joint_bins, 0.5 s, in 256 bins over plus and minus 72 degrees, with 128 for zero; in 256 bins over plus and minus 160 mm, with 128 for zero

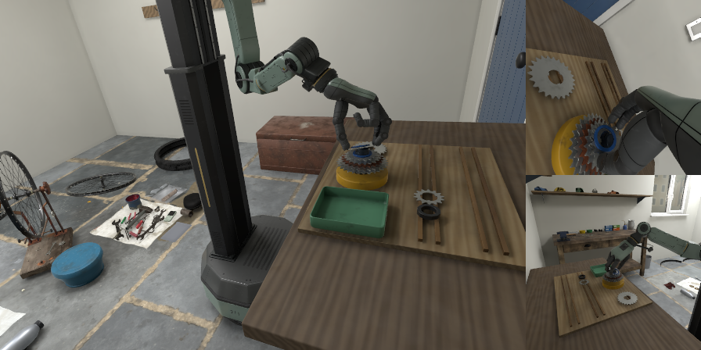R joints 42 1 111 25 -73 -68, 514 -279 961, 19 -38 -90, 94 34 5, 57, tips 19 18 149, 31 94 150, 8 94 150, -13 48 80. Torso joints 766. Base. Camera 598 -1046 1298, -38 79 -48, 92 37 -12

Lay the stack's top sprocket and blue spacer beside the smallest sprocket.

128 128 128 128 128 128 74 128 134 128 128 127 128 128 123 128 128 128 128 128 128 128 128
